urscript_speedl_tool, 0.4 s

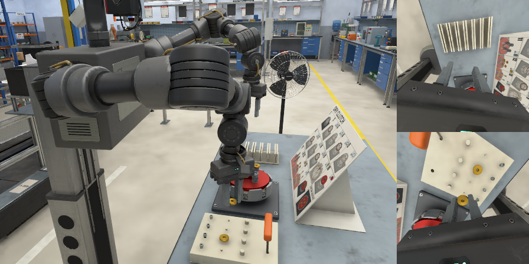R 82 462 681, 0 100 0, -90 1 -43, 25. L 202 352 1127, 0 100 0, 83 0 -56, 46. Base. Camera 575, -1 36 93, 100 2 0

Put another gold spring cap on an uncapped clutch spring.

speedl(in_tool([-0.118, -0.187, -0.052, 0.00, 0.00, 0.00]), a=5) # right
rq_move(254) # right
speedl(in_tool([0.000, 0.000, 0.000, 0.00, 0.00, 0.00]), a=5) # left
rq_move(149) # left
set_base([0.000, 0.000, 0.000])
